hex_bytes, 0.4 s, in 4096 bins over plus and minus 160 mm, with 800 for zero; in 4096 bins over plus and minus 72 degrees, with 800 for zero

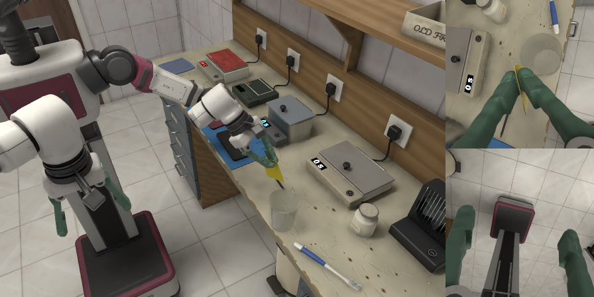R -261 482 373, 0 100 0, -90 0 -44, 100. L 91 609 623, 58 77 -25, -60 21 -77, 0. Camera 808, -4 67 75, 100 5 0

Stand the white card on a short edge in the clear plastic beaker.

7FF8018008008008000009E78959867936DD6E7FFF
